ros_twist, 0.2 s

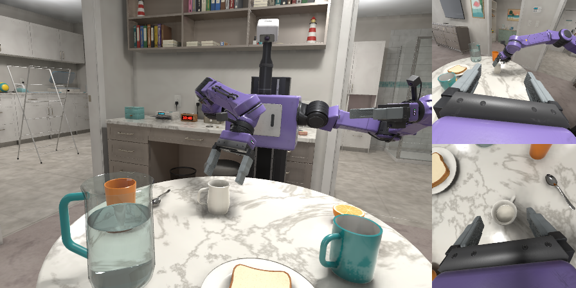R 689 31 100, 54 -16 -82, -28 -96 0, 94. L 480 377 271, 46 -88 -7, -89 -45 -9, 94. Camera 1338 255 329, -91 -35 -21, -36 93 3

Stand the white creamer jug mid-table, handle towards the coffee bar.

right_twist: {linear: {x: 0.060, y: -0.018, z: -0.101}, angular: {x: -0.02, y: -0.03, z: 0.01}}
right_gripper: {position: 0.094}
left_twist: {linear: {x: 0.000, y: 0.000, z: 0.000}, angular: {x: 0.00, y: 0.00, z: 0.00}}
left_gripper: {position: 0.094}
